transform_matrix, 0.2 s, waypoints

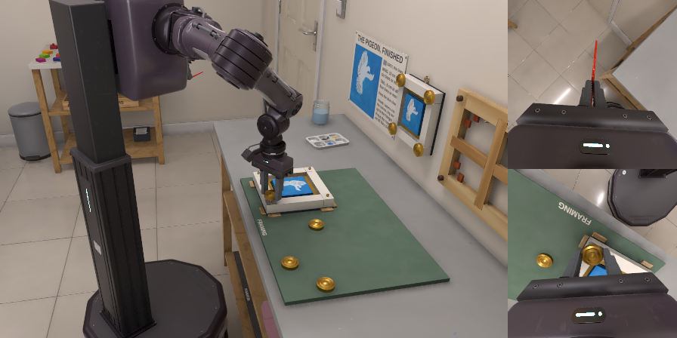R 200 -387 79, 0 0 -100, -9 100 0, 40. L 439 362 197, 41 8 -91, 18 -98 0, 3. Base. Camera -546 -1147 725, 59 66 -47, 75 -66 1
right matrix: -0.996 -0.085 0.002 0.200 -0.085 0.996 -0.001 -0.387 -0.002 -0.001 -1.000 0.079; gripper: 0.040
left matrix: 0.893 0.178 0.414 0.439 0.160 -0.984 0.077 0.362 0.421 -0.002 -0.907 0.197; gripper: 0.003
base: 0.000 0.000 0.000

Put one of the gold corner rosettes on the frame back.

right matrix: -0.996 -0.085 0.002 0.199 -0.085 0.996 0.000 -0.387 -0.002 0.000 -1.000 0.079; gripper: 0.030
left gripper: 0.000
